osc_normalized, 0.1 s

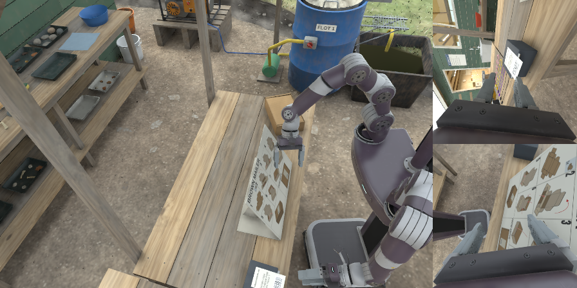R 438 -50 225, 4 51 -86, 99 7 9, 94. L 444 389 149, 92 -7 -37, -36 13 -92, 40. Base. Camera 659 718 1288, 6 -65 -76, -100 0 -8

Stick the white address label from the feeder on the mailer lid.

[0.001, -0.002, 0.000, 0.000, 0.000, 0.000, -1.00, 0.030, 0.026, -0.079, -0.047, -0.089, -0.069, 0.14, 0.000, 0.000, 0.000]
